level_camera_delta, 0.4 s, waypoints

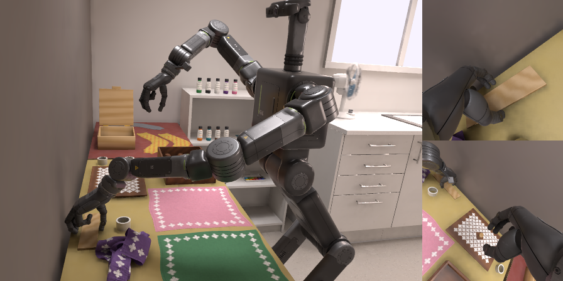R -198 265 1294, 0 100 0, -87 0 -49, 30, tips 15 24 124, 24 70 125, 6 70 125, -10 41 66, -21 39 60. L -331 573 925, 0 100 0, 97 0 24, 58, tips 15 -10 124, 24 -83 125, 6 -83 125, -10 -40 66, -22 -39 60. Base. Camera 587, 2 28 96, 100 -7 0

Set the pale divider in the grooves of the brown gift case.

R499500500t500499500i500500500m500499500r500499500l499500500 L501502499500500500493t499494500i500505500m501504500r500500500l500500500 B500500500
